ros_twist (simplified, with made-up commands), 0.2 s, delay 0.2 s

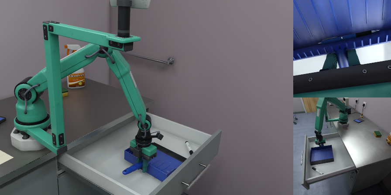R 289 -342 28, 0 0 -100, -2 -100 0, 22. Camera -476 -976 758, 71 59 -38, 65 -76 5

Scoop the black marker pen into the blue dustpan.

twist: {linear: {x: 0.000, y: -0.001, z: -0.005}, angular: {x: 0.00, y: 0.00, z: 0.00}}
gripper: {position: 0.000}
